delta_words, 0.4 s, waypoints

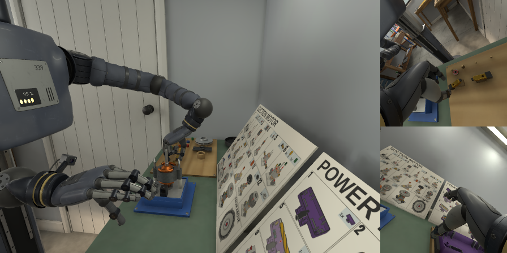R -110 246 312, 77 64 2, 64 -76 -11, 96, tips 15 -12 123, 21 106 124, 4 106 125, -13 107 122, -28 104 102. L -64 316 664, -1 100 0, 99 1 14, 17, tips 16 -25 125, 15 -69 125, 7 -44 74, -10 -40 66, -22 -39 60. Base. Camera 372, 0 28 96, 100 1 0

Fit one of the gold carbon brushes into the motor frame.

R right 0t500500500i500500500m500500500r500500500l500500500 L down 40 near 3 tipaway 14 ccw 1 tipleft 2 close 1t500500500i500500500m500500500r500500500l500500500 B500500500
